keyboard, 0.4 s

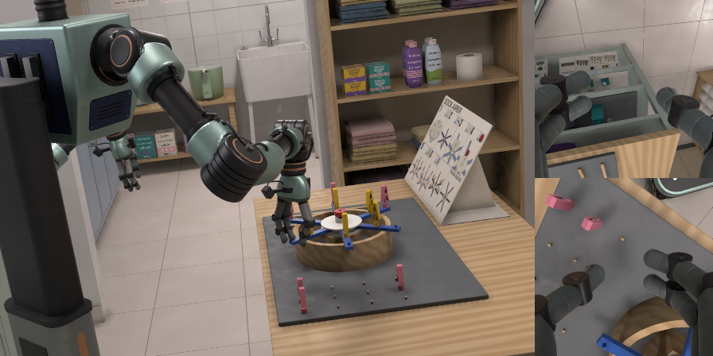R -12 642 1564, -8 99 -11, -63 4 77, 32, tips 0 -25 145, 12 24 147, -12 24 146. L -463 614 2075, 16 97 19, 4 -20 98, 54, tips 0 36 145, 12 -35 147, -12 -35 146. Base. Camera 789, -4 30 95, 99 12 0

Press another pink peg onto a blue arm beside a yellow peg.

R> d2 f41 s45 q14 j4
